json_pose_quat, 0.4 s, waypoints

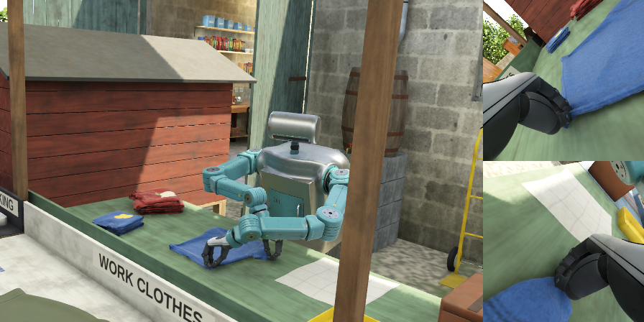R 431 169 14, 1 -12 -99, -3 99 -12, 0, tips 16 44 119, 20 57 123, 4 58 122. L 655 113 14, 5 -18 -98, -27 94 -18, 0, tips 15 -47 121, 21 -56 125, 4 -54 124. Base. Camera 1714 1291 718, -69 -70 -20, -72 69 6
{"right": {"position": [0.431, 0.169, 0.014], "rotation": [0.002, -0.017, 0.998, -0.059], "gripper": 0.000, "thumb": [0.016, 0.044, 0.119], "index": [0.020, 0.057, 0.123], "middle": [0.004, 0.058, 0.122]}, "left": {"position": [0.655, 0.113, 0.014], "rotation": [0.014, -0.140, 0.986, -0.091], "gripper": 0.000, "thumb": [0.015, -0.047, 0.121], "index": [0.021, -0.056, 0.125], "middle": [0.004, -0.054, 0.124]}, "base": [0.000, 0.000, 0.000]}

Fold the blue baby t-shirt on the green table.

{"right": {"position": [0.432, 0.165, 0.014], "rotation": [0.003, -0.017, 0.997, -0.075], "thumb": [0.018, 0.057, 0.115], "index": [0.020, 0.045, 0.119], "middle": [0.004, 0.052, 0.121]}, "left": {"position": [0.654, 0.114, 0.012], "thumb": [0.018, -0.063, 0.113], "index": [0.020, -0.041, 0.118], "middle": [0.005, -0.049, 0.121]}}
